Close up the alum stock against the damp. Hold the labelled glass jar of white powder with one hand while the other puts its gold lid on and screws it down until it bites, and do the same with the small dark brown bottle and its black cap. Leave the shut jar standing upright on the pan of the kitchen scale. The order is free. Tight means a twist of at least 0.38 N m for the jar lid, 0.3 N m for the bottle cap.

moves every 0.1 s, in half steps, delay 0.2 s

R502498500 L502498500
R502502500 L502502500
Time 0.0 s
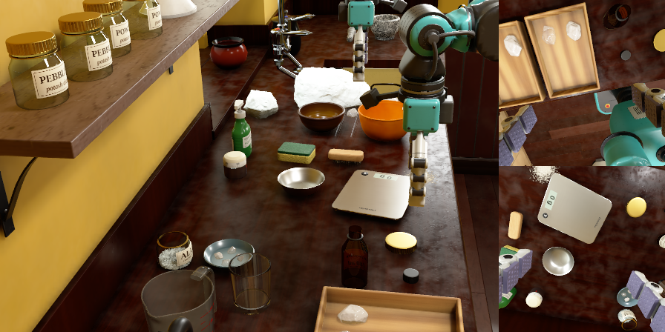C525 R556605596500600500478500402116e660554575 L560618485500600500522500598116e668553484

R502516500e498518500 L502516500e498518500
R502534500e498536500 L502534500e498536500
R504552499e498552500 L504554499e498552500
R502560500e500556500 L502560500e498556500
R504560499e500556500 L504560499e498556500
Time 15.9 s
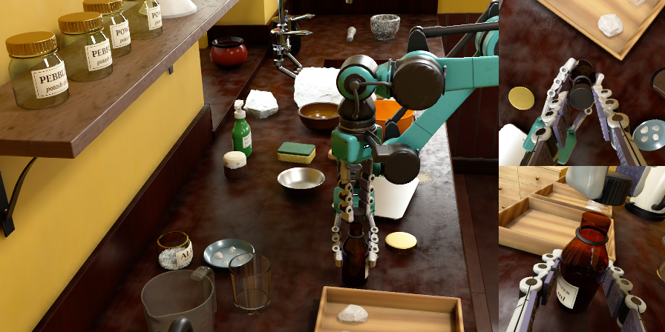C525 R542672517488534407401500513049e626586573 L542645518500600500417500445029e644571488

R502508500
R502508502
R502496500
hold
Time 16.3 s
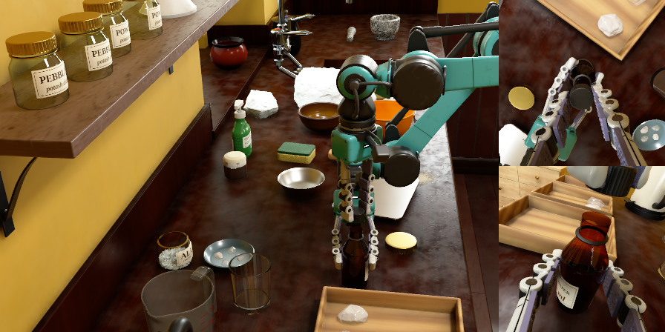C525 R542674517488534407401500513049e625587573 L542645518500600500417500445029e644571488

R502496500
hold
hold
hold
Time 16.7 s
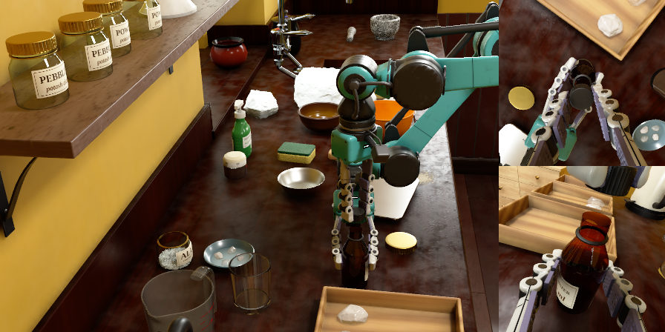C525 R542674517488534407401500513049e625587573 L542645518500600500417500445029e644571488

hold
L502506500
L501518496
L501530496
L501534496
L502530500
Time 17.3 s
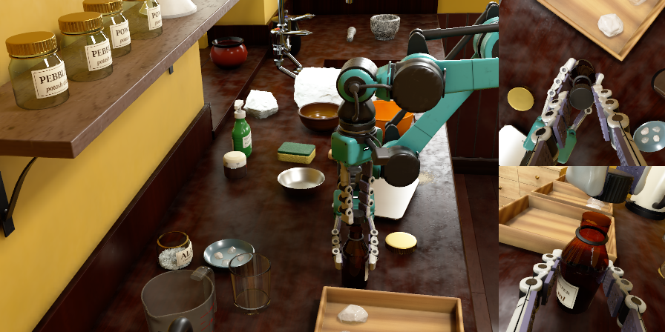C525 R542674517488534407401500513049e625587573 L542647517500600500417500445029e644571488

L502524502
L502518502
hold
L502512500
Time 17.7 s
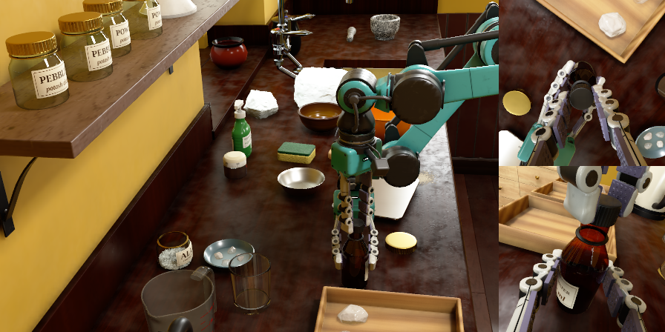C525 R542674517488534407401500513049e625587573 L542651517500600500417500445029e643571488

L502506500
hold
L502504500
hold
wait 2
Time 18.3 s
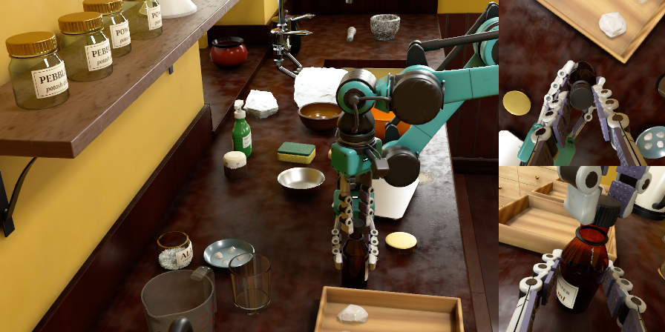C525 R542674517488534407401500513049e625587573 L542652517500600500417500445029e643571488

L502504502
L503502504
L503500504
hold
R502496500 L503502504
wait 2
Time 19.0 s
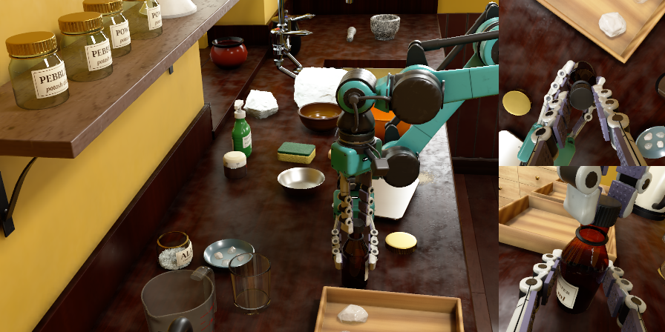C525 R542674517488534407401500512049e625587573 L542652517500600500417500445029e643571488

hold
hold
hold
L502498502
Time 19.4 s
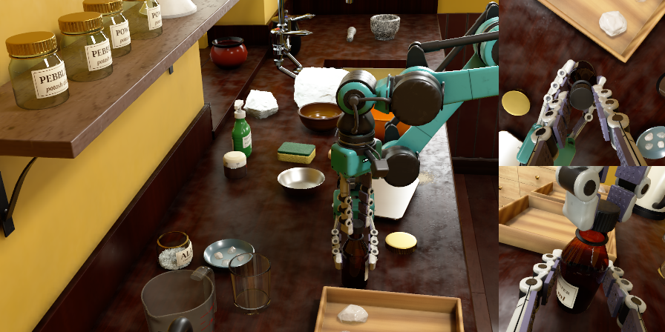C525 R542674517488534407401500513049e625587573 L542652518500600500417500445029e643571488

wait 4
L502500500
L502504500
hold
L502504500500502500500
L502504502500522500500
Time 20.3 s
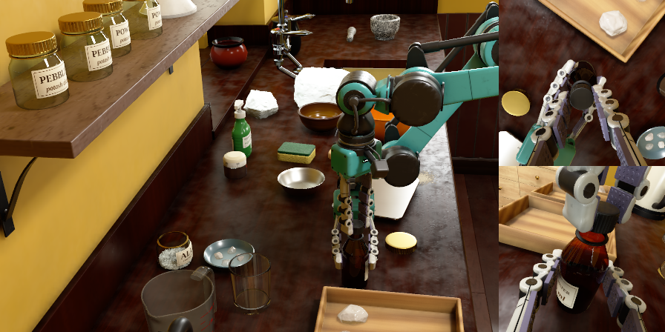C525 R542674517488534407401500513049e625587573 L542653518500600500417500445029e643571488

L502504500500550500500
L504502501502582500500
L502502502502606500500
L502500502502620500500
